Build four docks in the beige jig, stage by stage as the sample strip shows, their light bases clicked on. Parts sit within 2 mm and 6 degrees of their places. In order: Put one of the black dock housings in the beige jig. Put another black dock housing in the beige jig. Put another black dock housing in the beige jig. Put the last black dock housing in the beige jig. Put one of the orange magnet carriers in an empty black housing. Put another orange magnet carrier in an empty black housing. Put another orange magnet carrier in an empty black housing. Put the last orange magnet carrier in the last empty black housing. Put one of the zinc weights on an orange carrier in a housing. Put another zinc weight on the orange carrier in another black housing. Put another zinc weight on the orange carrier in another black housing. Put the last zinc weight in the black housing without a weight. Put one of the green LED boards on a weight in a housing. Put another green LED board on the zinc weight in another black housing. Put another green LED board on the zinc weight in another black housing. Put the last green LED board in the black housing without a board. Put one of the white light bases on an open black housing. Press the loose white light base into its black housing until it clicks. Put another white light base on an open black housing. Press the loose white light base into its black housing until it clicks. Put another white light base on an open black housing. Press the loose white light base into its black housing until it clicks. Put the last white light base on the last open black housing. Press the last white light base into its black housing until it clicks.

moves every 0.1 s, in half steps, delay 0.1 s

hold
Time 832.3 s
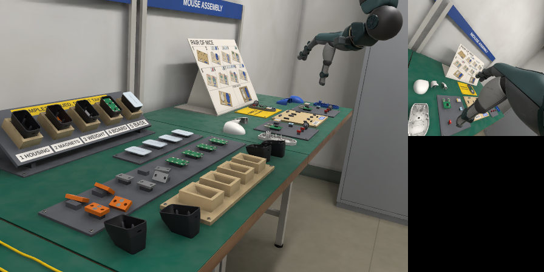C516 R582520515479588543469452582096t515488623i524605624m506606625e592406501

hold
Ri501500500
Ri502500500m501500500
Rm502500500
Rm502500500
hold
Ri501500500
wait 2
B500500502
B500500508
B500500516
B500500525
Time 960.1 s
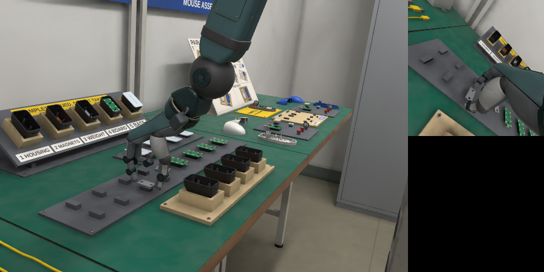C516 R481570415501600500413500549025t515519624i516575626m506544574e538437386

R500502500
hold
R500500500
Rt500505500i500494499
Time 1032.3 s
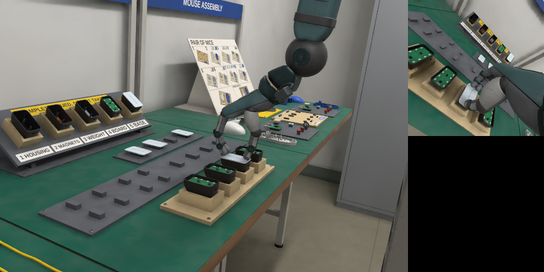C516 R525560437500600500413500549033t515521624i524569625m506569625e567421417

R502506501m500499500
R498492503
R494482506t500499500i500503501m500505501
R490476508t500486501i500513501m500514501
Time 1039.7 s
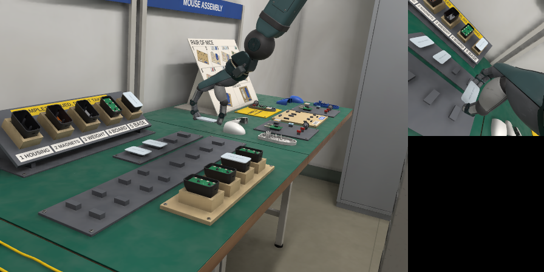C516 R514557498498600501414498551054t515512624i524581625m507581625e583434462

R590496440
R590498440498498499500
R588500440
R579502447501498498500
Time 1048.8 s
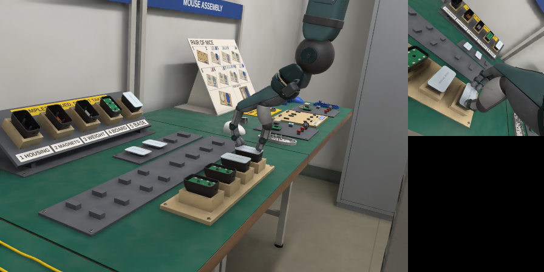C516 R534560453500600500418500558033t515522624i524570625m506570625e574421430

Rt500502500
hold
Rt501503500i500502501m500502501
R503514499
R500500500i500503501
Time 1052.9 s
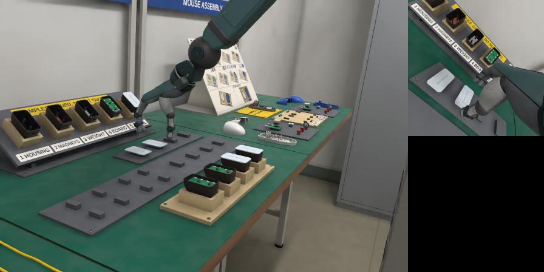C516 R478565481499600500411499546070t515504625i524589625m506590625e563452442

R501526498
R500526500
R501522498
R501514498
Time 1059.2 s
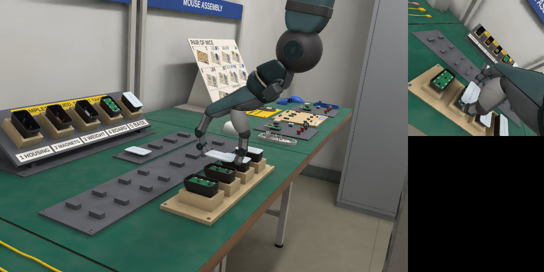C516 R516557420499600501413499549054t516510624i523579625m506579625e560418399

R501526503501498498500
R500520500
R500514500
hold
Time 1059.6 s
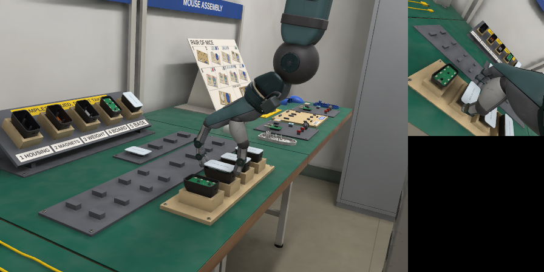C516 R516562420500600501412499548054t516511624i523579625m506580625e557422401

hold
hold
Rt500505500i500498500m500498500
Rt500502500i500499500m500499500
Rt500499500i500501500m500501500
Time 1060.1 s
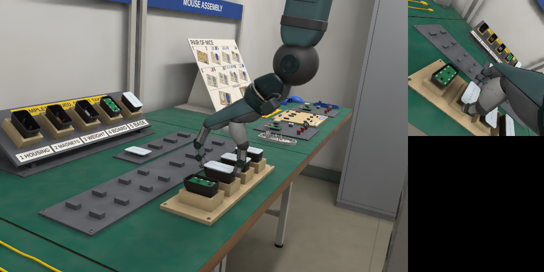C516 R516562420500600501412499548054t516510624i523580625m506580625e556423401

Rt500497500i500503500m500503500
Rt500495500i500505500m500505500
hold
Rt500498500i500504500m500505500
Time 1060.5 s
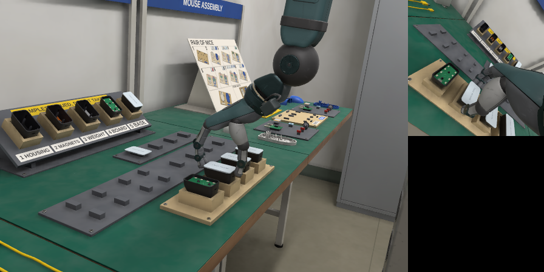C516 R516562420500600501412499548061t516507624i523583625m506583625e556423402

Rm500503500
Rt500501500
R500492500498502499500
R500484500t499501500
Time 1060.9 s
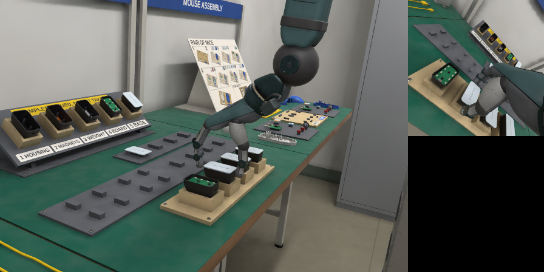C516 R516562420500600501412500548065t516506624i523586625m507587625e556423402

R500478500498502499500
R500480500
R500488500
hold
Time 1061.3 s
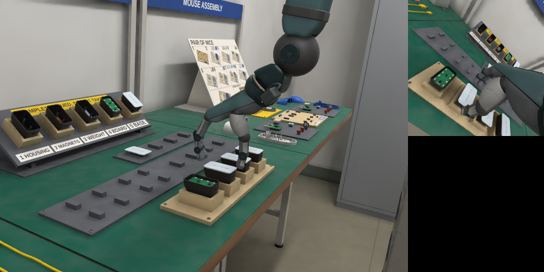C516 R516558420501600500413501549065t515506624i523586625m507587625e559420400

hold
Rt500506500i501493500m500494500
Rt500512500i501487500m500488500
Ri500487500m500488500
Rt500511500i500494500m500489500
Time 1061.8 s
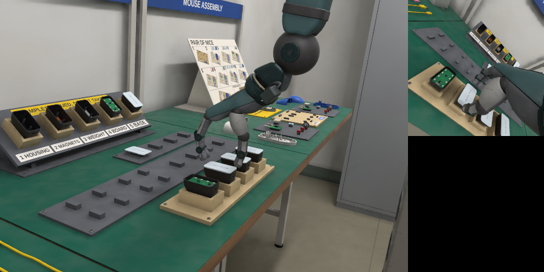C516 R516558420501600500413501549049t515514625i524577625m507579626e559419400

Rt500503500i500495500m500495500
Rt500503500m500496500
Rt500499500i500501500m500499500
Rt500504499i500499500m500497499
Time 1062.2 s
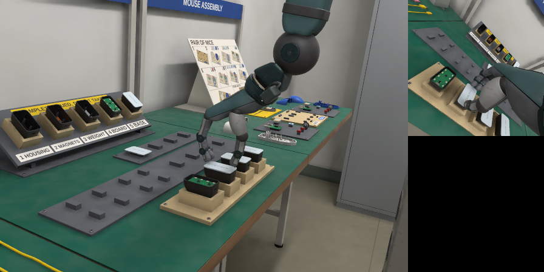C516 R516558420501600500413501549036t515520625i524571625m506571625e559419400

Rt500503500m500499500
Rt500504500m500498500
Rt500506499i499497499m500498499
Rt500501500i499500500m500501500
Rt500499500
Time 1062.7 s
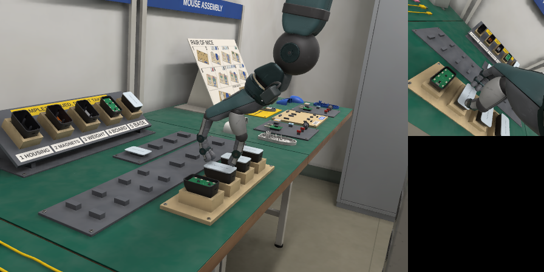C516 R516558420501600500413501549030t515524624i524570625m506569625e559419400

Ri500501501
R500502500
R500506500
R500508500
R500510500
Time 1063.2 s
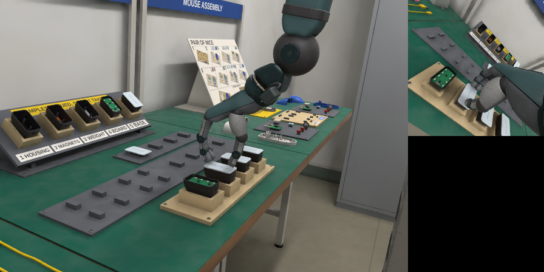C516 R516559420501600500413501549032t515523624i523571626m506570625e559420400

R500508500
R501510498
R500514500
R503516499i501501500
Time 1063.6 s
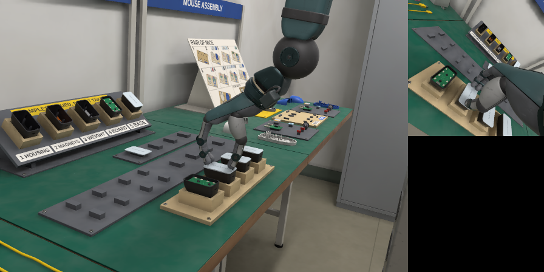C516 R516560420500600500413500549032t515523624i523570625m506570625e558421401

R503518499
R503522499
hold
Rt500501501
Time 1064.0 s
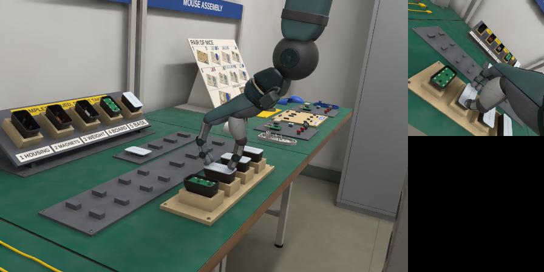C516 R516560420500600500413500549033t515522624i524570625m507570625e558421401

Rm500501501
Ri501502501
R503520499500500500500t500502501i501503501
R500508500
R498494499t501495500i501509500m500507500
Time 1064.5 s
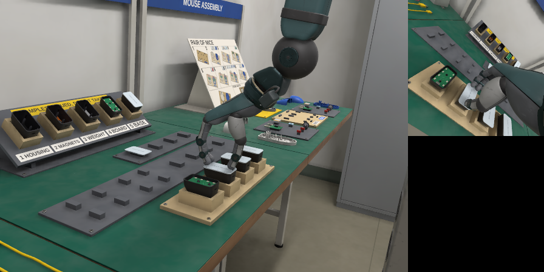C516 R516560420500600500413501549032t515522625i524569625m507570625e558421401

R493484503t501481499i501523499m499522500
R490478508t500480499i500519499m500519499
R472480517t500487500i499511500m500512500
R451488527t500495500i499501500m500502500
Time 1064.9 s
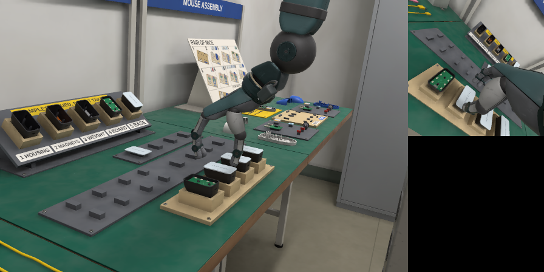C516 R514557421501600500413501549063t516509625i525588625m506587626e559419400

R430498540
R419506547
R415512549
R413516548501500503500
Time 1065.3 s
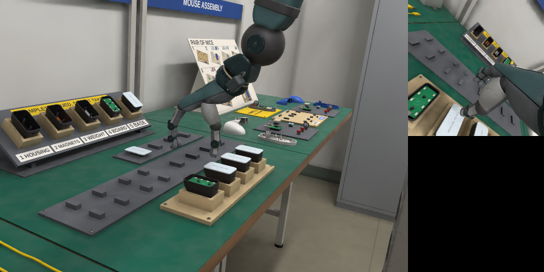C516 R500556429501600500413501549070t515504625i524589625m506589626e557422401

R412518550
R412520550
R415522549501500503500
R417522548
